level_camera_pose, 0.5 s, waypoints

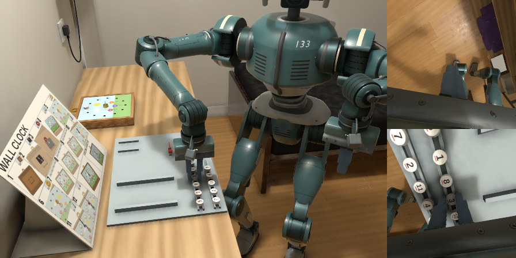R -16 658 821, -1 100 0, -99 -1 -14, 18. L 352 542 692, 0 100 1, -83 0 55, 0. Base. Camera 690, -1 52 85, 100 3 0
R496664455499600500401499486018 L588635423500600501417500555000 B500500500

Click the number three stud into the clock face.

R495656457500600500401500487000 L588635423500600500417500555000
